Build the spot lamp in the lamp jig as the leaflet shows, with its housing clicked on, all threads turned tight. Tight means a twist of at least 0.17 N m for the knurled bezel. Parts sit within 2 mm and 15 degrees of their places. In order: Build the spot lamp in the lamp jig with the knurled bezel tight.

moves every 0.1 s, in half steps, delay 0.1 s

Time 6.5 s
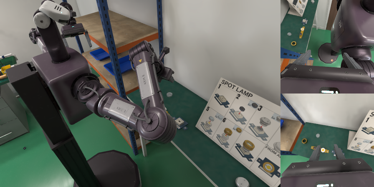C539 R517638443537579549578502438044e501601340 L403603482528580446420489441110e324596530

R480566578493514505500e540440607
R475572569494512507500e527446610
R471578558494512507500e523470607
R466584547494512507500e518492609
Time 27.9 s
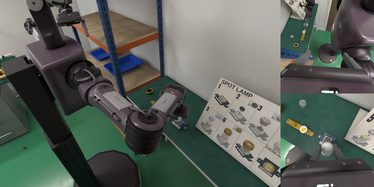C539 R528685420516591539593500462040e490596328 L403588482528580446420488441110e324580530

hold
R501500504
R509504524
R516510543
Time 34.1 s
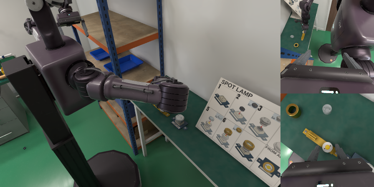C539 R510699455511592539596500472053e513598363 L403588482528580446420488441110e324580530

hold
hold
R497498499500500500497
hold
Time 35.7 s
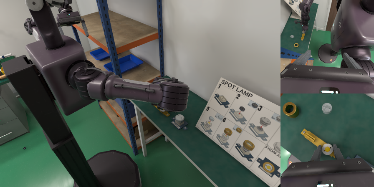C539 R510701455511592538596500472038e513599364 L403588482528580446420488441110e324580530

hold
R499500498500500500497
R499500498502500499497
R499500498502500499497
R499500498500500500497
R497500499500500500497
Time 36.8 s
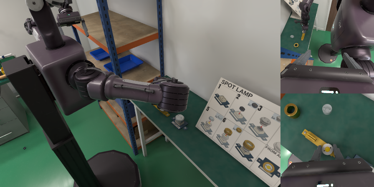C539 R510699455511591539596500472038e513599363 L403588482528580446420488441110e324581530

R505466490500528500497e500482500
R509466479500534500497e494490489
R515466471500534500497
R516468462500534500500
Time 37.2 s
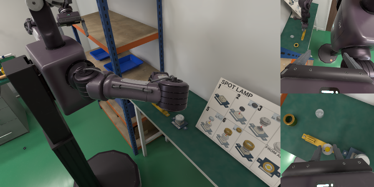C539 R512692452519592536588500452038e513595361 L403588482528580446420488441110e324580530

R516472458500534500500
R517476455499534498500
R519478454499534498500
R518482452500534500500
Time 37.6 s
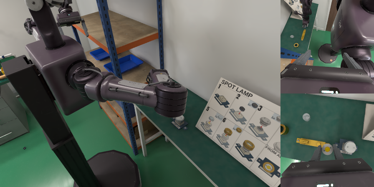C539 R516686443528591529572500431038e510594355 L403588482528580446420488441110e324581530

R518488452500534500500
R516492453500534500500
R516494458500534500500
R514498463498534501500
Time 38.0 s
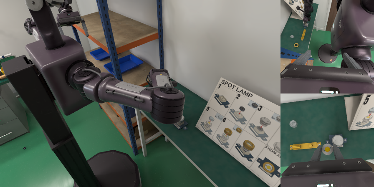C539 R520683433534591521552501414038e507594349 L403588482528580446420488441110e324580530

R511502468498534501500
R509504473500534500500
R507506478499532498500
R501504487499520498500
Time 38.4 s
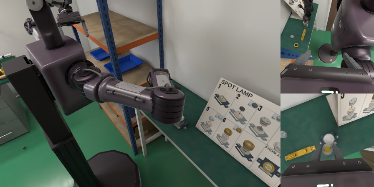C539 R523684426539592512528500404038e507594349 L403588482528580446420488441110e324580530

hold
hold
R500498500500500500497
hold
R503500501
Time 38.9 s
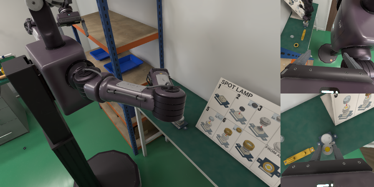C539 R523685425540591509522500402038e508594351 L403588482528580446420488441110e324580530

R524504506500498500500e505494507
R545510511
R543516507
R527522503501498502500
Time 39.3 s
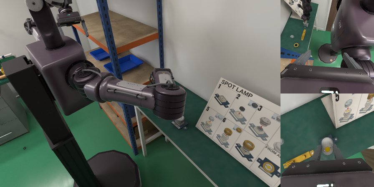C539 R529686427540591509523500403038e509593352 L403588482528580446420488441110e324580530

R511520502
R500514500
R497510499
R497508499
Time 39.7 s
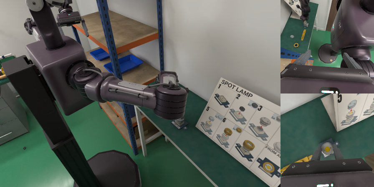C539 R533690428539592509523500403038e509595353 L403588482528580446420488441110e324581530

R499506498
hold
hold
R497498499
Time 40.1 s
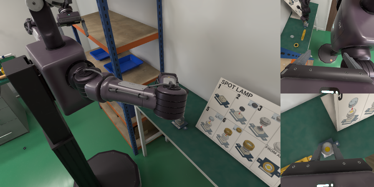C539 R533692428539592510523500403038e510595353 L403588482528580446420488441110e324581530

hold
hold
R498498501
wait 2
R497498499
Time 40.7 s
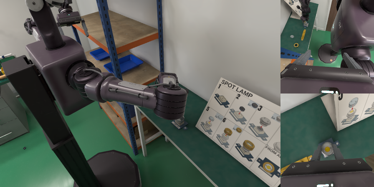C539 R532692428539592510523500403038e510595353 L403588482528580446420488441110e324581530

hold
hold
hold
R499498498500500500512
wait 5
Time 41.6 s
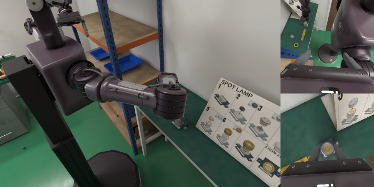C539 R532691428539592510523500403050e510595353 L403588482528580446420488441110e324580530

R497490499
R497474499
R496464519499494498505
R489466551499480498500
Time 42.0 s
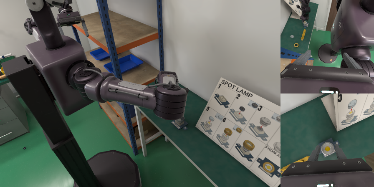C539 R532689428539592510523500403050e509594353 L403588482528580446420488441110e324581530

R484478581500472500500
R483492601500470500500e526490580
R480504610501468497500e528496590
R478510611501468497500e520500593
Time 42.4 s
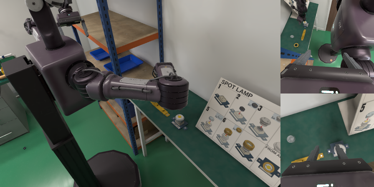C539 R529684444537592516541500409055e514592364 L403588482528580446420488441110e324580530

R478516607502470499500
R480520606502470499500
R481524603502470499500
R483528601502470499500
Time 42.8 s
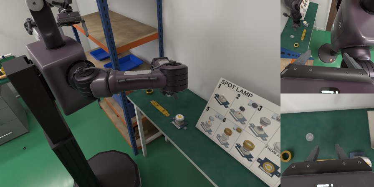C539 R525688469533591525561500421055e517594384 L403588482528580446420488441110e324581530

R488532586502468499500
R491534561502468499500
R498526533502476499500
hold
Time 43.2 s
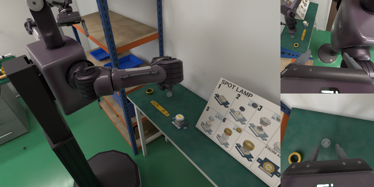C539 R522695488526591533579500438055e515598399 L403588482528580446420488441110e324581530

R501500497
hold
hold
hold
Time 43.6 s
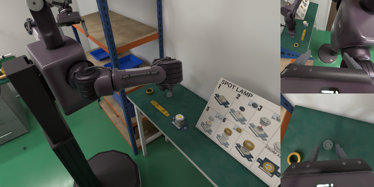C539 R522697490525591534581500442055e515599400 L403588482528580446420489441110e324581530

hold
R500500496
hold
R500498496
hold
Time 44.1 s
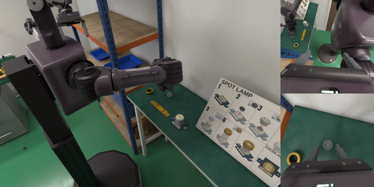C539 R522697490525591534581500442055e515599400 L403588482528580446420488441110e324581530

hold
R506518504
R511536511
R511534511
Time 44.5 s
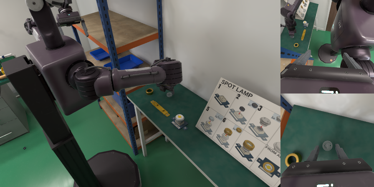C539 R523700490525591534581500442055e515600400 L403588482528580446420488441110e324581530

R507522508
R501510502
hold
R499498498
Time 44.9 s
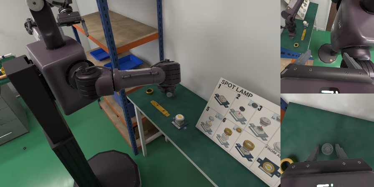C539 R524704492525591534581500442055e514603403 L403588482528580446420488441110e324581530

R501498497500500500497
hold
hold
R499498498500500500497
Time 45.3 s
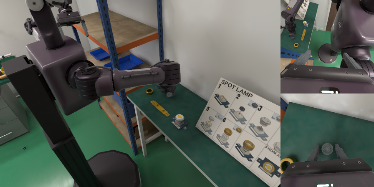C539 R524704492525591534581500442052e514603403 L403588482528580446420488441110e324581530

R499498498500500500497
R499498498502500499497
R499498498502500499497
R499500496500500500497
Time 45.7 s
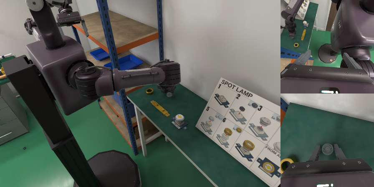C539 R524704492525590535581500442046e514603403 L403588482528580446420488441110e324581530

R499498498500500500497
R499498498500500500497
R501498497500500500497
R501498497500500500497
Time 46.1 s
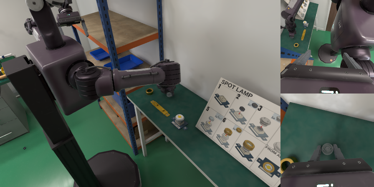C539 R524704492525591534581500442040e514603403 L403588482528580446420488441110e324581530

R499498498500500500497
R499500498500500500497
Re498498507
R499498496500500500497
R499498496500500500497
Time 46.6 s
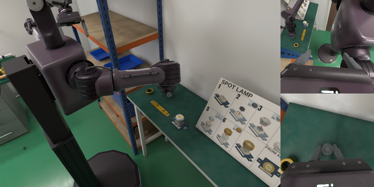C539 R525704492525591534581500442038e514603404 L403588482528580446420488441110e324581530

R499500498500500500497
R499500498500500500497
hold
R499498496500500500497
R499496496500500500497
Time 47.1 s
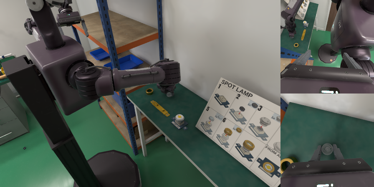C539 R524704492525591534581500442038e514603404 L403588482528580446420488441110e324581530

R501484497500500500497
R500470494502500499497
R499456470502504499497
R500450442500510500497
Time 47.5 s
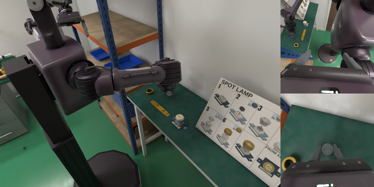C539 R524700491525590534581500441038e514601402 L403588482528580446420488441110e324581530

R499452419500512500497
R500460404500512500497
R500468397500512500497e503476411
R499472396501512502497
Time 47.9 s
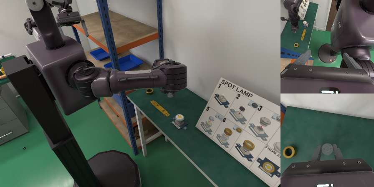C539 R524690473528590532575500434038e516595386 L403588482528580446420488442110e324581530

R500474397501512502497
R499478396498510501500
R498480394497510499497
R498484394500512500497
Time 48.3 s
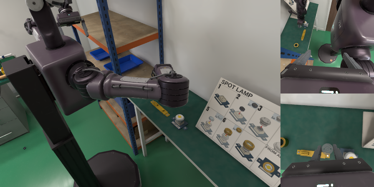C539 R525685450530591530570500428038e513592363 L403588482528580446420488442110e324581530

R498488398500512500497
R498492405500512500500
R498498422498512501500
R498504443498510501500
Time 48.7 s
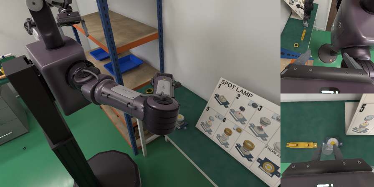C539 R524682428533590527562501422038e502594340 L403588481528580446420488442110e324581530

R499504470500506500500
hold
hold
hold
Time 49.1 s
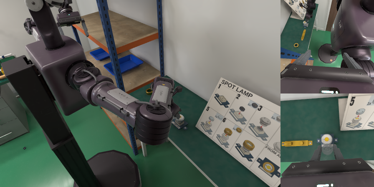C539 R524683422534591526560500420038e496595334 L403588482528580446420488441110e324580530

hold
hold
hold
R498498501
hold
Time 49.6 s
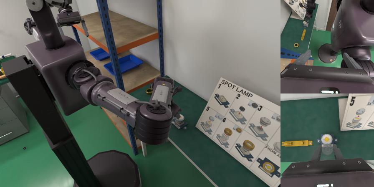C539 R524683422534591525560500420038e496595334 L403588482528580446420488441110e324580530

hold
hold
R520504514
R538510528
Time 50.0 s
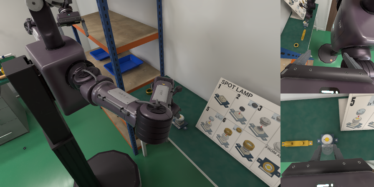C539 R525683423534591525560500420038e496595334 L403588482528580446420488441110e324580530

R534518528
R522524517
R508520505499500498500e513498518
R500514500e509498512
